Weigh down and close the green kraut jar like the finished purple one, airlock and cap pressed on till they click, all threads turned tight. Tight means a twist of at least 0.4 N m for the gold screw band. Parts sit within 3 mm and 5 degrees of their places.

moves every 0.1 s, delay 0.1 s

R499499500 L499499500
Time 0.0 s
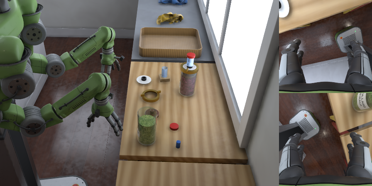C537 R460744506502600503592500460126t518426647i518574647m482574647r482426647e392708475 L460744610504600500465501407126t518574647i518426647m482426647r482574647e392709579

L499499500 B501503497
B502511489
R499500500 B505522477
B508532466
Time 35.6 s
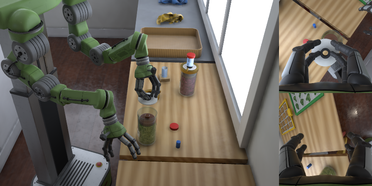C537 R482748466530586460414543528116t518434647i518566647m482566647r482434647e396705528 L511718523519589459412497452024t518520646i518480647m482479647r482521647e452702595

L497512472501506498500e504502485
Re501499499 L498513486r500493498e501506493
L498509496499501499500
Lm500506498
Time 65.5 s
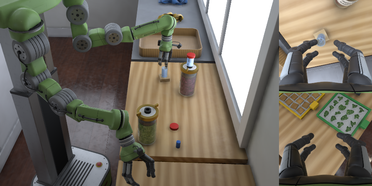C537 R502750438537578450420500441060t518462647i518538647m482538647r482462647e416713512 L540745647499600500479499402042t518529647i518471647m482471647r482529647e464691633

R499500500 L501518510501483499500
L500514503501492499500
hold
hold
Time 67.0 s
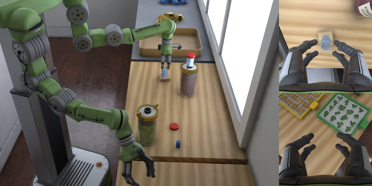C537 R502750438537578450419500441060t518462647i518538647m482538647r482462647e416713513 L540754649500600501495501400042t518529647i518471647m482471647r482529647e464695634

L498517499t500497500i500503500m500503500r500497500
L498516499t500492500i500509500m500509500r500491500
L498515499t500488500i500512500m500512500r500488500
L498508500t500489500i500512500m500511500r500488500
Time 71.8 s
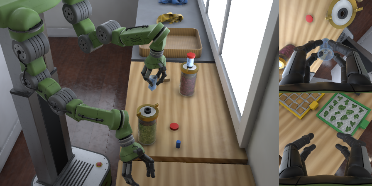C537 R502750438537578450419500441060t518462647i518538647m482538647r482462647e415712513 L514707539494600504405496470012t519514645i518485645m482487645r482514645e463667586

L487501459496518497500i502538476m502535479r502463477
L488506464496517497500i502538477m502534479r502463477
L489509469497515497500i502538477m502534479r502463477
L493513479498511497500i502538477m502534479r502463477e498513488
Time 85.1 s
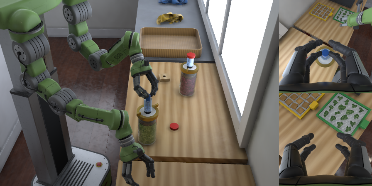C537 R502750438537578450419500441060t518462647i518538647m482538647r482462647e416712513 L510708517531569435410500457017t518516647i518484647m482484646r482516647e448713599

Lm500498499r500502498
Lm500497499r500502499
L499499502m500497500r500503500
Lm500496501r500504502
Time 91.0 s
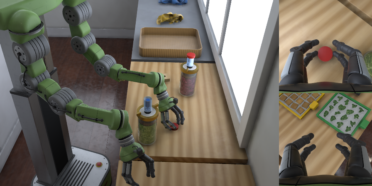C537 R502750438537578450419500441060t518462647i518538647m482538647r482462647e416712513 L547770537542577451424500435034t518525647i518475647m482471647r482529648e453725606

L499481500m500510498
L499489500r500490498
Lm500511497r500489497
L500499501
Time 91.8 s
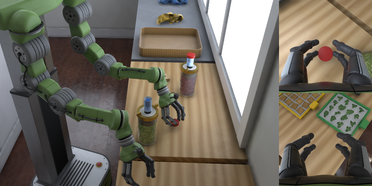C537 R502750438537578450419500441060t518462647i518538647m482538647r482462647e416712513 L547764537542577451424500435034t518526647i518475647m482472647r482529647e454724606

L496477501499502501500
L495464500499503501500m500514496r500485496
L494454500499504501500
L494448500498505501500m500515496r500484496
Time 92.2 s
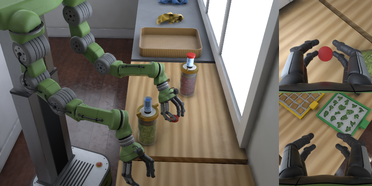C537 R502750438537578450419500441060t518462647i518538647m482538647r482462647e416712513 L545752537540576449422498437034t518526647i518475647m482472647r482529647e455721606

L493445500498506502500
L491445499498506502500m500516495r500483495
L489446496499505501500
L485448493499505501500m500517495r500482495
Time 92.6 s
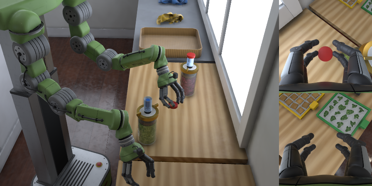C537 R502750438537578450419500441060t518462647i518538647m482538647r482462647e416712513 L542729536534575444418496444034t518526647i518475647m482472647r482529647e459713604

L480450489499505501500
L474454485499505501500m500518495r500481495
L469460480500505501500
L464468476501504500500m500519495r500480494
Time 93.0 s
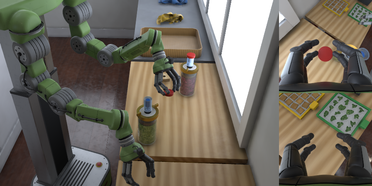C537 R502750438537578450419500441060t518462647i518538647m482538647r482462647e416712513 L532708530530575440414494450034t518526647i518475647m482472647r482528647e459704600

L460476474502504499500
L460489476503504498500m500520494r500479494
L464501481503504498500
L476511489502503499500r500478494
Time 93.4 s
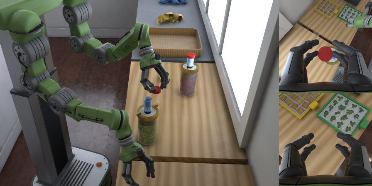C537 R502750438537578450419500441060t518462647i518538647m482538647r482462647e416712513 L516700519529576442411498454034t518526647i518475647m482472647r482528647e452702595

L489514495500502499500m500521494r500478493
L496510499
Lm500522493r500477493
hold
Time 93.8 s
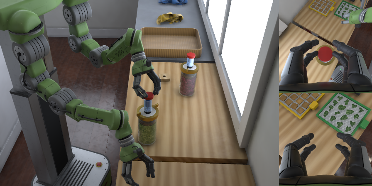C537 R502750438537578450419500441060t518462647i518538647m482538647r482462647e416712513 L511705517528576442410500456035t518526647i518475647m482472647r482528647e450705596

Lm500523493r500476493
hold
L498500501m500524493r500476492
L498502501r500475492
L498505501m500524492
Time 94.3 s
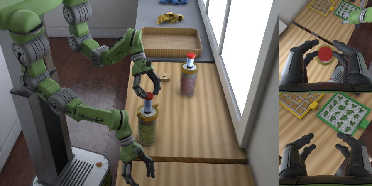C537 R502750438537578450419500441060t518462647i518538647m482538647r482462647e416712513 L511705516528576442410500456035t518526647i518475647m482472647r482528647e450705596

L499508501m500525492
L499510501r500474492
L499510502m500526492r500474491
L499509502m500526491r500473491
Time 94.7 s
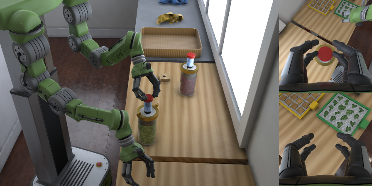C537 R502750438537578450419500441060t518462647i518538647m482538647r482462647e416712513 L510709516528576442410499456035t518526647i518475647m482472647r482528647e449708597

L499510502m500527491
L500510502r500473491
L500509501m500528491r500473491
hold
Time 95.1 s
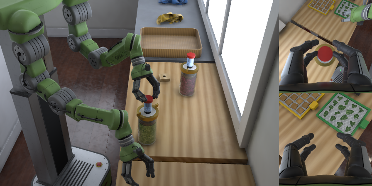C537 R502750438537578450419500441060t518462647i518538647m482538647r482462647e416712513 L510711516528576441410500456035t518526647i518475647m482472647r482527647e448708598

Lm500528491r500472491
Lm500529491
L499503501m500529490
L499501501r500471490
L500498501m500530490
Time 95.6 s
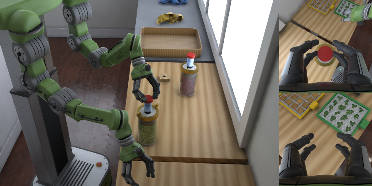C537 R502750438537578450419500441060t518462647i518538647m482538647r482462647e416712513 L510711516528576441410500456035t518526647i518475647m482472647r482527647e448708597

L499496501
L499497501500500500500m500531489
Lr500470490
hold
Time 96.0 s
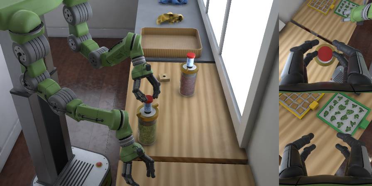C537 R502750438537578450419500441060t518462647i518538647m482538647r482462647e416712513 L510710516528576442410500457035t518526647i518475647m482472647r482528647e449707597

Lm500532489r500469489
hold
L499497501m500532488
L499496501m500533488r500468488
hold
Lm500533487
Lm500534487r500467487
hold
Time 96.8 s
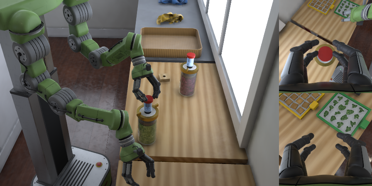C537 R502750438537578450419500441060t518462647i518538647m482538647r482462647e416712513 L511710516528576442410500457035t518526647i518475647m482472647r482528647e449707597

Lt500503500i500497500m500531487r500469488
Lt500509500i500491500m500526489r500475490
Lt500510500i500490500m500523491r500478491
Li500492500m500521491r500479491
Lm500519492r500481492
Lm500518492r500482492
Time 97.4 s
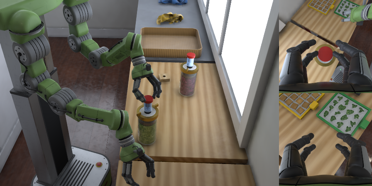C537 R502750438537578450419500441060t518462647i518538647m482538647r482462647e416712513 L511710516528576442410500457055t518536647i518465647m482472646r482528646e449707597

Lm500517493r500483493
Lm500515494r500485494
Lm500514495r500486495
Lm500513496r500487496
L498495503m500511496r500489496
L498488503m500510497r500490497
L499480503t500501500i500499500m500508498r500492498
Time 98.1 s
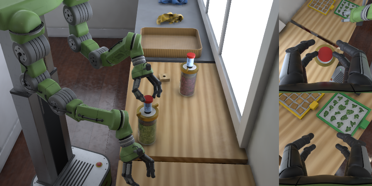C537 R502750438537578450419500441060t518462647i518538647m482538647r482462647e415712513 L510707516528576441410500457055t518536647i518464647m482477643r482523643e449706597

L502480503502500500500t500507500i500493500m500491502r500510502
L506479505t500512500i500488500m500475504r500525504
L514476510503499499500t500513500i500487500m500473503r500527503
L522474515505498498500m500481501r500519501
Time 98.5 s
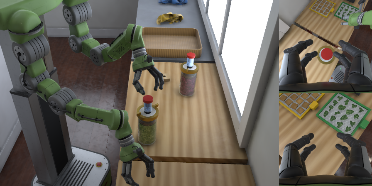C537 R502750438537578450419500441060t518462647i518538647m482538647r482462647e416712513 L514697518529577443410502456076t518547647i518454647m482459647r482541647e453699594

L529476520505498497500m500490500
L533478522505498496500t500501500i500498500r500504500
L533481522505498496500
L530483521505498497500e521484498
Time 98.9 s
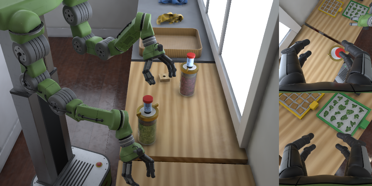C537 R502750438537578450419500441060t518462647i518538647m482538647r482462647e416712513 L530687528535580451412510454084t518551647i518450647m482450647r482550647e461690593

L524487517504498498500
L516491512503499498500
L507495507
L501497503
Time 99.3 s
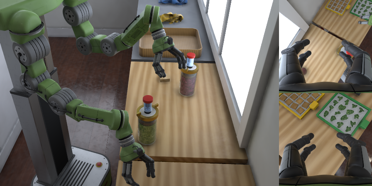C537 R502750438537578450419500441060t518462647i518538647m482538647r482462647e416712513 L536684532536581455412513454085t518551647i518450647m482450647r482550647e466685593

hold
hold
hold
hold
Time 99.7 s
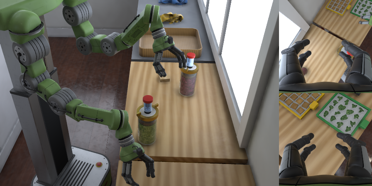C537 R502750438537578450419500441060t518462647i518538647m482538647r482462647e416712513 L536684532537581455413514453085t518551647i518450647m482450647r482550647e466685593

hold
hold
hold
hold
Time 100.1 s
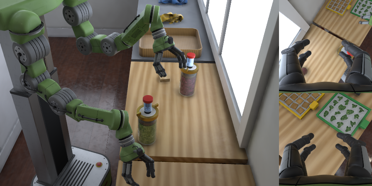C537 R502750438537578450419500441060t518462647i518538647m482538647r482462647e416712513 L536684532537581455413514453085t518551647i518450647m482450647r482550647e466686593

hold
hold
hold
hold
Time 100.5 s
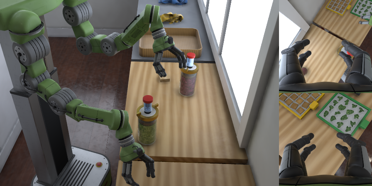C537 R502750438537578450419500441060t518462647i518538647m482538647r482462647e416712513 L536684532537581455413514453085t518551647i518450647m482450647r482550647e466686593

done
